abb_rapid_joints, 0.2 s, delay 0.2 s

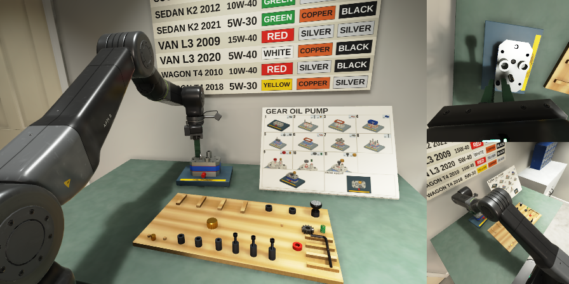R joints -4 69 35 0 77 77, 786 -9 96, 0 1 -100, -95 -30 0, 15. Torso joints 529. Base. Camera -94 -308 410, 93 25 -28, 24 -97 -5
MoveAbsJ [-4.3,68.6,34.7,0.4,76.8,76.6], vmax, fine, tool0;
g_MoveTo 14.7;
Set_torso [529.0];
Set_base [0.0,0.0,0.0];

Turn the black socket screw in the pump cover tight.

MoveAbsJ [-4.3,68.7,34.5,0.4,77.0,24.9], vmax, fine, tool0;
Set_base [0.1,0.0,0.0];
